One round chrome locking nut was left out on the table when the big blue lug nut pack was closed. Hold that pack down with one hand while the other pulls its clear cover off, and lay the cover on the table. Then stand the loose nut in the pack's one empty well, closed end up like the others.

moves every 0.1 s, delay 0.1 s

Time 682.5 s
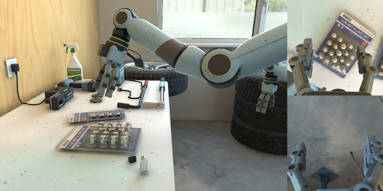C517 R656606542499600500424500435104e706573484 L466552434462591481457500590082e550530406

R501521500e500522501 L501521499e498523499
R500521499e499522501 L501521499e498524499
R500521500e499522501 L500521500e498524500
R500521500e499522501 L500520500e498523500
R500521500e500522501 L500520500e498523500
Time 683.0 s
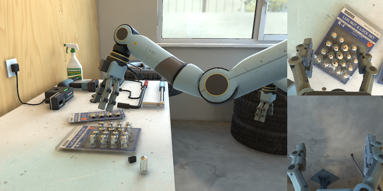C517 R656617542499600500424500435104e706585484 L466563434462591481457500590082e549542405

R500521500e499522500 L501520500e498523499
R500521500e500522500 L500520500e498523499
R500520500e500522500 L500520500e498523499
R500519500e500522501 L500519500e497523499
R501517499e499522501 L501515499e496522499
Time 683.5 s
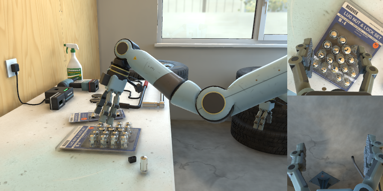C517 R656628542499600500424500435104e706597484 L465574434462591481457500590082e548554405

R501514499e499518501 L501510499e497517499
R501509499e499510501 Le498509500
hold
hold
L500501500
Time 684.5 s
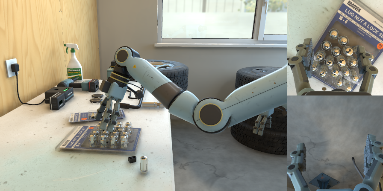C517 R657634542499600501424500435104e706604484 L465579434462591482457500590082e547561404

L494513496
L493516496
L492517496500500501500
L493517496
L493516496
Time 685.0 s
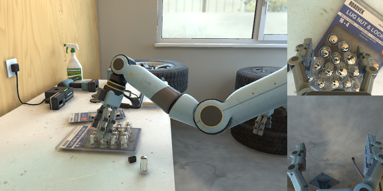C517 R657634542499600500424500435104e706604484 L462586433462591481457500590082e547562404

L495511497
L497507499
hold
hold
hold
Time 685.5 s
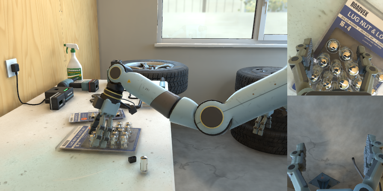C517 R657634542499600500424500435104e706604484 L460591432462591481456500590082e547562404

hold
hold
L499499499
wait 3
R500499500499500500460 L501500500500500500470
R500499500499500500460
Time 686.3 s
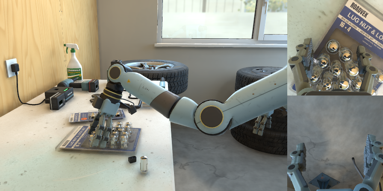C517 R657634542499600500424500435104e706604484 L459591431462590481456500590082e547562404

R500500500500500500460
R501500500500500500460
R501500500500500500460
R500500500500500500460
R500500500500500500460
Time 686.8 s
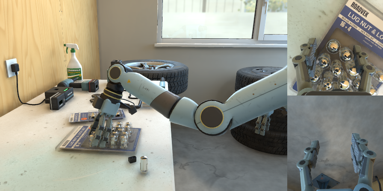C517 R657634542499600500424499435056e706604485 L460591431462590481457500590069e547562403

R500499500500500500460
hold
R500500500
hold
hold
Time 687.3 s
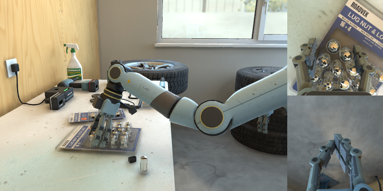C517 R657634542499600500424499435000e706604485 L460591431462591481457500590069e547562403

R498498500501501501500 L502499501500501500500
R492496501501502504500 L506499502500503500500
R484493501500505507500 L513499504500505500500
R475489502498509509500 L521499506500508500500
R467485502495511511500 L527499507500512500500
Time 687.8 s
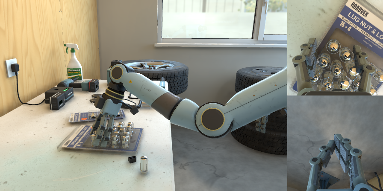C517 R653633542494600500422496438000e705604485 L462591432461590483460500591069e548564402

R463483503493511511500 L531499507500515500500
R463483502491512510500 L533499506500517500500
R462482501490512510500 L531499506500518500500
R462482500488512509500 L528499505500519499500
R463482499486512507500 L524499505500519499500
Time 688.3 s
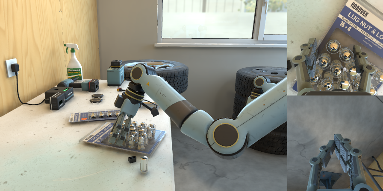C517 R635625543476597491413474457000e696601492 L477591436457590494485500599069e554571388

R463482499486512506500 L522499506500519499500
R463482499487512507500 L519499507500519499500
R464482499487512507500 L517499509500519499500
R465482499486512507500 L515499511500519499500
R466482498486512507500 L514500512499520500500
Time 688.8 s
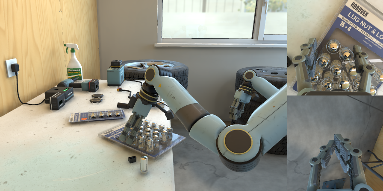C517 R615615542462589474411457484000e685596501 L488591440458590508518500598069e556570376

R467482498486512507500 L513500514499520500500
R467482498485512506500 L512500514499519500500
R468483498485511505500 L512500516499519500500
R470483498485511505500 L512500516499519500500
R471483498484511505500 L512500517499520500500
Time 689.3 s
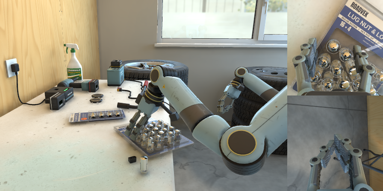C517 R597606541447576462416448515000e677591507 L495591447463590521550500587069e557570373

R472483498483510504500 L511500518499520500500
R472483499483510503500 L510500519499519500500
R473483499483510503500 L510500520499519500500
R475483498483509502500 L510500521499519500500
R476483499483508502500 L511500522499519500500
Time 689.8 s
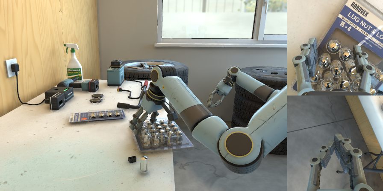C517 R583597540435559452424453545000e672586511 L500591457472590533576500565069e557572378

R477484499483508502500 L510500523500518500500
R478484499482508501500 L510500524500518500500
R478484500482507501500 L511501525500519500500
R479484500482506501500 L511501525500519500500
R481484500482506500500 L511501526500518500500
